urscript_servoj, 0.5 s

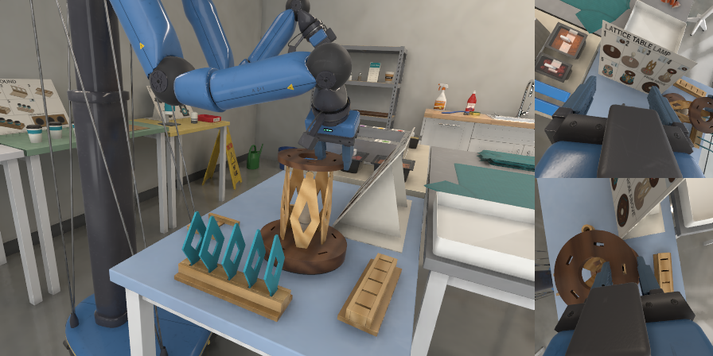R joints 12 24 81 35 -100 -79, 597 -199 239, 15 54 -83, 97 -26 0, 46. L joints -2 18 128 0 -105 0, 582 200 436, 65 -2 -76, -3 -100 0, 94. Torso joints 793. Camera 580 -894 409, -17 94 -31, 98 20 7
servoj([0.2124, 0.4118, 1.4161, 0.6071, -1.7539, -1.3871]) # right
rq_move(130) # right
servoj([-0.0311, 0.3118, 2.2316, 0.0011, -1.8310, 0.0023]) # left
rq_move(0) # left
set_torso([0.793])

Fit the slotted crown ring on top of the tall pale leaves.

servoj([0.2125, 0.4062, 1.3863, 0.6042, -1.7261, -1.4060]) # right
rq_move(156) # right
